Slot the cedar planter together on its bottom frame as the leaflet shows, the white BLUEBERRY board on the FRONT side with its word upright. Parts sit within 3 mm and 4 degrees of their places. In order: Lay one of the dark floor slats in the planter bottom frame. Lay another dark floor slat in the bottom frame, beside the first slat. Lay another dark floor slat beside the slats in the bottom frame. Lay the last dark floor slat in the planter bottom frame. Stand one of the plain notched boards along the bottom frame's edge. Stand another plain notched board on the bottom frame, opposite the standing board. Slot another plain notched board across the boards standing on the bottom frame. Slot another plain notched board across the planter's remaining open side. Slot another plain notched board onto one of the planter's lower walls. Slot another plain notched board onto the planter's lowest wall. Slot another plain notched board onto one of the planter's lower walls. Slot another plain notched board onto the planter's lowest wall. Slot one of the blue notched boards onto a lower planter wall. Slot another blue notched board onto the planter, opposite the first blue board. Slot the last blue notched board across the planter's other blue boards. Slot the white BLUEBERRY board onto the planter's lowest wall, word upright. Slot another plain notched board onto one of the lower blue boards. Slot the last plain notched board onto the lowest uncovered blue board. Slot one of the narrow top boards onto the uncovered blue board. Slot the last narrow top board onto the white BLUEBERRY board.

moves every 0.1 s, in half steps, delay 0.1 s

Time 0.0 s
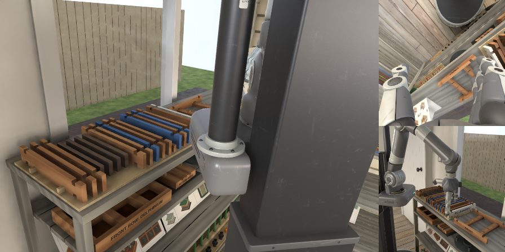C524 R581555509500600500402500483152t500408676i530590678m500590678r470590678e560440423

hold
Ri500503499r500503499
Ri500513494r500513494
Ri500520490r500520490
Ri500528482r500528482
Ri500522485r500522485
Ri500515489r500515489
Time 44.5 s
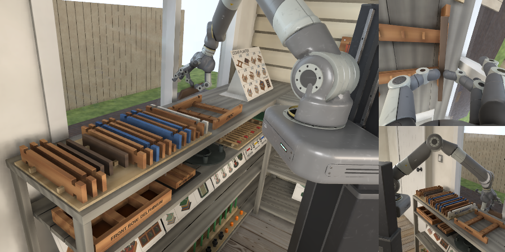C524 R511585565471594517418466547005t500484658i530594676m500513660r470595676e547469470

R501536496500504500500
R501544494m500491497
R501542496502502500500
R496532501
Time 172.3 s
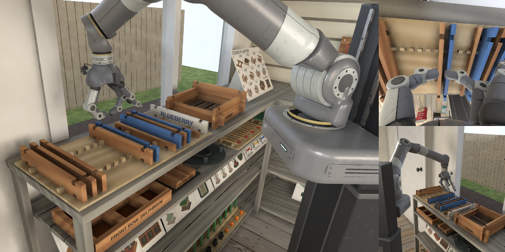C524 R440586453503600504556495582011t500481658i530624657m500516660r470616664e506483386

Rr500506495
hold
Rr500505496
Rr500505496
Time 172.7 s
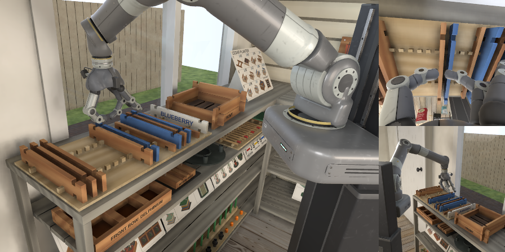C524 R440588453503600504556495582011t500481658i530624657m500516660r470618663e505484386

Rr500505496
Rr500504497
hold
hold
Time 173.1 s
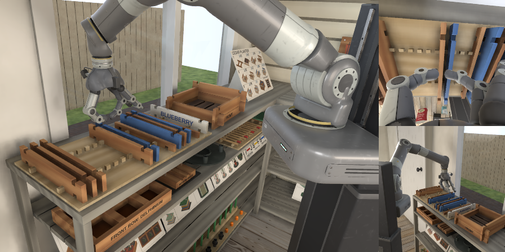C524 R440588453503600504556495582011t500481658i530624657m500516660r470624658e505484386

R512510492
R526520483
R536526474
R538530473500502498500
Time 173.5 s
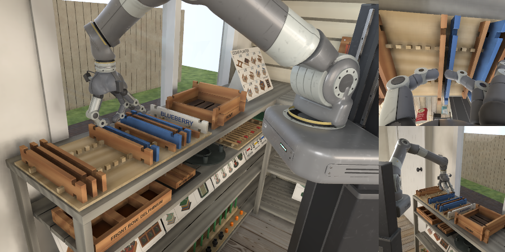C524 R444591450503600504556495582011t500481658i530624657m500516660r470624658e506483384

R528530481
R517530487
R509526496
R504520499
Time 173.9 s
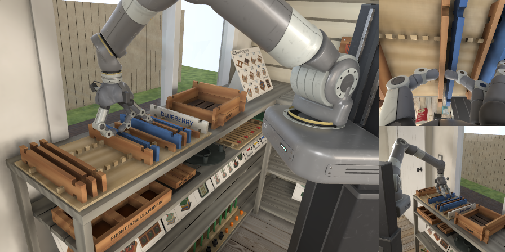C524 R450598446504600504557495582011t500481658i530624657m500516660r470624658e508483379

hold
hold
R500500500
hold
Rt500504500m500495500
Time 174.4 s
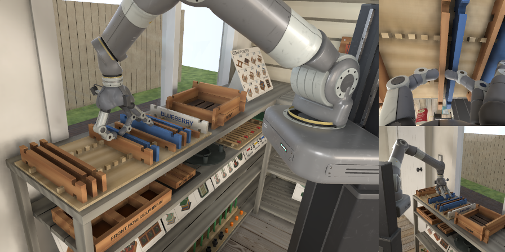C524 R450600446504600504557495582011t500481658i530624657m500516660r470624658e507484379

Rt500505500
Rt500505500m500495500
Rt500504500m500494500
Rt500501498i500499501m500495497
